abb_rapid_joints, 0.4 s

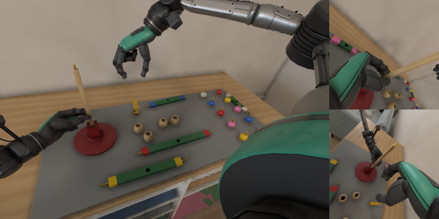R joints -35 116 48 93 135 -63 -48, 519 -280 279, 0 1 -100, 45 89 0, 43, tips 14 18 125, 24 76 125, 6 76 126, -10 40 66, -21 39 60. L joints 88 21 -115 72 58 29 124, 571 -121 138, -26 -97 1, -95 25 16, 8, tips 15 -35 125, 24 -56 126, 7 -59 125, -10 -43 56, -22 -41 51. Torso joints 220. Base. Head -40 34. Camera 135 -57 518, 54 -53 -65, -64 -77 10
T_ROB_R: MoveAbsJ [-35.5,115.6,47.7,93.0,135.1,-63.0,-48.4], vmax, fine, tool0;
T_ROB_R: g_MoveTo 43.0;
T_ROB_R: Set_thumb [14.5,17.9,124.8];
T_ROB_R: Set_index [23.6,75.9,125.3];
T_ROB_R: Set_middle [6.0,75.9,125.6];
T_ROB_R: Set_ring [-9.6,40.2,66.3];
T_ROB_R: Set_little [-21.3,39.1,59.8];
T_ROB_L: MoveAbsJ [87.6,21.2,-115.5,71.9,57.7,29.5,123.7], vmax, fine, tool0;
T_ROB_L: g_MoveTo 7.8;
T_ROB_L: Set_thumb [15.2,-34.7,124.6];
T_ROB_L: Set_index [24.4,-56.2,126.2];
T_ROB_L: Set_middle [6.6,-59.0,125.4];
T_ROB_L: Set_ring [-10.1,-43.3,55.6];
T_ROB_L: Set_little [-21.8,-41.4,50.6];
Set_torso [220.2];
Set_base [0.0,0.0,0.0];
Set_head [-40.0,34.3];

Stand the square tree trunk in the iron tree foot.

T_ROB_R: MoveAbsJ [-35.5,115.7,47.7,92.8,135.2,-63.0,-48.4], vmax, fine, tool0;
T_ROB_R: g_MoveTo 43.2;
T_ROB_R: Set_thumb [14.6,17.6,124.8];
T_ROB_R: Set_index [23.5,76.0,125.4];
T_ROB_R: Set_middle [6.0,76.1,125.6];
T_ROB_R: Set_little [-21.1,39.1,59.9];
T_ROB_L: MoveAbsJ [86.4,21.0,-114.8,71.2,57.9,29.7,122.4], vmax, fine, tool0;
T_ROB_L: g_MoveTo 0.0;
T_ROB_L: Set_thumb [15.2,-45.7,121.2];
T_ROB_L: Set_index [23.2,-50.1,123.6];
T_ROB_L: Set_middle [6.2,-53.6,123.1];
T_ROB_L: Set_ring [-10.2,-43.6,55.3];
T_ROB_L: Set_little [-21.4,-41.4,50.6];
Set_base [0.1,-0.1,0.0];
Set_head [-40.0,34.2];
